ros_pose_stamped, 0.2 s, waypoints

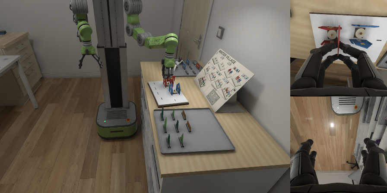R 367 -125 1006, 0 0 -100, 0 100 0, 126, tips 18 -74 147, 18 74 147, -18 74 147, -18 -74 147. L 499 410 967, -2 -1 -100, 99 12 -2, 0, tips 18 5 145, 18 -7 146, -18 -5 146, -18 4 146. Base. Camera 1531 128 1524, -82 10 -57, 11 99 3
right_pose: {position: {x: 0.3672, y: -0.1248, z: 1.0062}, orientation: {x: 0.000, y: -1.000, z: 0.000, w: 0.001}}
right_gripper: {position: 0.1261}
right_thumb: {thumb_x: 0.0184, thumb_y: -0.0738, thumb_z: 0.1467}
right_index: {index_x: 0.0184, index_y: 0.0736, index_z: 0.1467}
right_middle: {middle_x: -0.0184, middle_y: 0.0736, middle_z: 0.1467}
right_ring: {ring_x: -0.0184, ring_y: -0.0736, ring_z: 0.1467}
left_pose: {position: {x: 0.4994, y: 0.4101, z: 0.9665}, orientation: {x: -0.664, y: -0.748, z: 0.009, w: 0.004}}
left_gripper: {position: 0.0000}
left_thumb: {thumb_x: 0.0180, thumb_y: 0.0054, thumb_z: 0.1454}
left_index: {index_x: 0.0184, index_y: -0.0070, index_z: 0.1457}
left_middle: {middle_x: -0.0184, middle_y: -0.0051, middle_z: 0.1456}
left_ring: {ring_x: -0.0184, ring_y: 0.0043, ring_z: 0.1457}
base: {forward: 0.0000, left: 0.0000, turn_left: 0.000}

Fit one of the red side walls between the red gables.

right_pose: {position: {x: 0.3670, y: -0.1250, z: 1.0062}, orientation: {x: 0.000, y: -1.000, z: 0.000, w: 0.001}}
left_pose: {position: {x: 0.4984, y: 0.4100, z: 0.9555}, orientation: {x: -0.664, y: -0.748, z: 0.008, w: 0.004}}
left_thumb: {thumb_x: 0.0181, thumb_y: -0.0168, thumb_z: 0.1320}
left_index: {index_x: 0.0184, index_y: 0.0267, index_z: 0.1240}
left_middle: {middle_x: -0.0184, middle_y: 0.0283, middle_z: 0.1231}
left_ring: {ring_x: -0.0184, ring_y: -0.0293, ring_z: 0.1219}
